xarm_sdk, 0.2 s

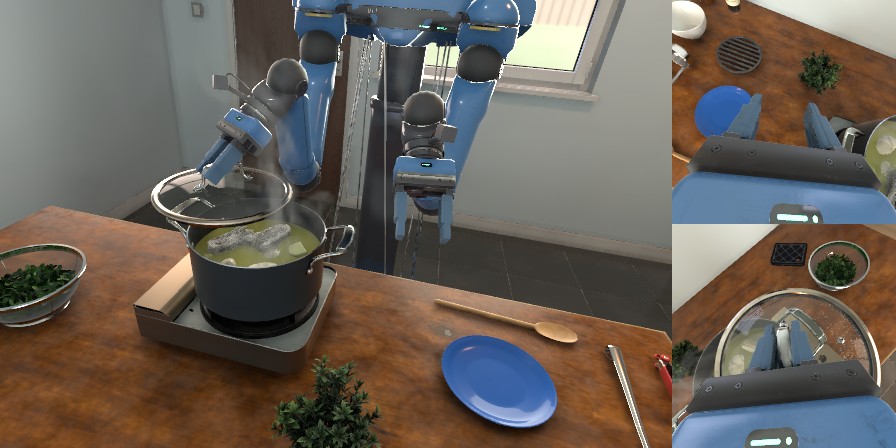R 637 -248 310, 60 -44 -67, -59 -81 0, 22. L 662 140 281, 73 15 -67, 20 -98 -1, 60. Camera 1224 124 594, -85 -19 -49, -25 97 6
right.set_servo_cartesian([636.5, -247.6, 310.5, 179.7, -48.0, -35.9])
right.set_gripper_position(201)
left.set_servo_cartesian([662.3, 140.2, 281.3, -179.2, -47.9, 10.9])
left.set_gripper_position(544)

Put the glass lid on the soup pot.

right.set_servo_cartesian([654.4, -199.2, 310.1, 179.7, -47.9, -28.9])
right.set_gripper_position(0)
left.set_servo_cartesian([661.8, 140.2, 281.6, -179.3, -48.0, 10.9])
